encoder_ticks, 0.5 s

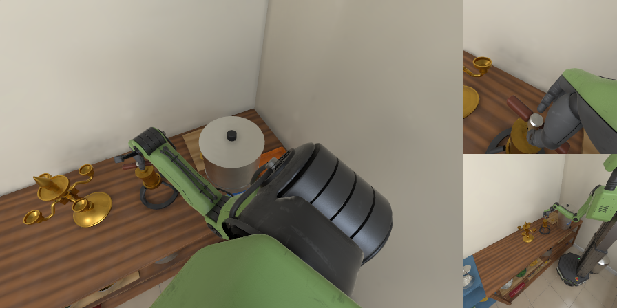R joints 17 -2 101 -78 24, 585 -127 257, 9 27 -96, 95 -32 0, 19, tips 15 23 124, 15 71 126, 7 43 74, -10 40 66. Torso joints 865. Base. Camera 95 -55 848, 35 -44 -83, -78 -63 0
2244,2030,3194,1163,2319,19,15,23,124,15,71,126,7,43,74,-10,40,66,865,0,0,2048

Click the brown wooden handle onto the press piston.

2257,2026,3180,1152,2271,7,15,31,124,15,60,125,6,43,74,-10,40,66,865,0,0,2048
